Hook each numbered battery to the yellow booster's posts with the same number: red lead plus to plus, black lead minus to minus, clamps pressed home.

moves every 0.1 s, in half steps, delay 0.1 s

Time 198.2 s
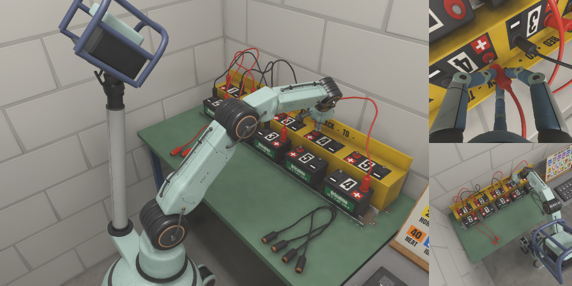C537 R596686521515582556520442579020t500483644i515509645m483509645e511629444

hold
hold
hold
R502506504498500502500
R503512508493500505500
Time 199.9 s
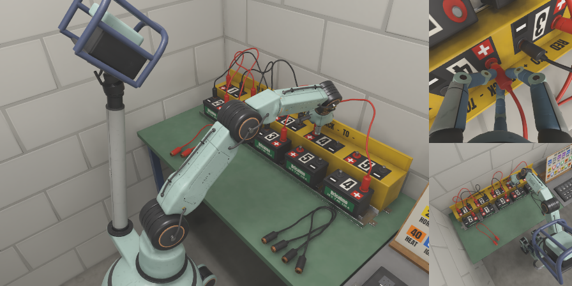C537 R596692522513583554521445580020t500484644i515510645m483510645e513632446

R500524500
R500528500t500512494m528488483
R502532502
R502524502t500514492i476484483m524484484
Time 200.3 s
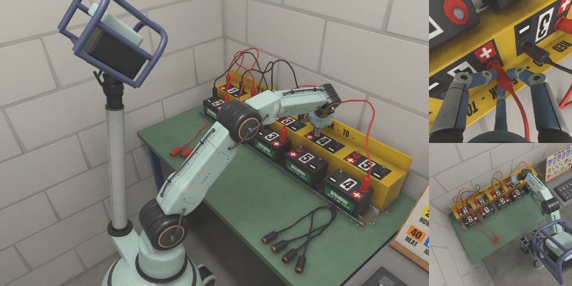C537 R596694522513583554521444580020t500486643i516511645m483512645e513632446

R502524502i476484484
hold
Rm524484485
hold
R502518502t500508496i485490492m515490492
R502508502498500502500t500501499i497498499m503498499
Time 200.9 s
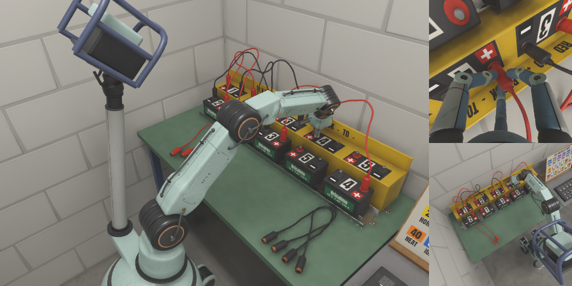C537 R596694522513583555521444580020t500486643i516511645m483512644e513632445

R500498500500500500500t500498500i501501500m499501500
R500494500t500498500i501501500m498501500
R500486500
R500472500
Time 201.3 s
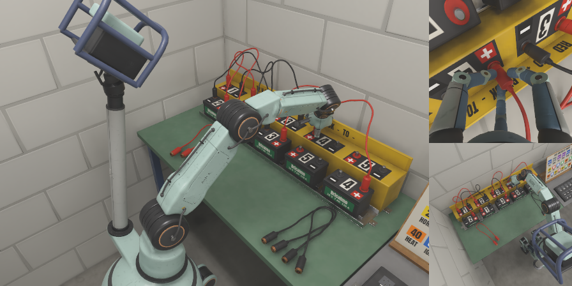C537 R596693522513583555521444580025t500483643i518512645m481513645e512631445

R499456494
R496440482
R490432459500500498500t500496501i501500500
R481436424t500494502i503500501m499500501
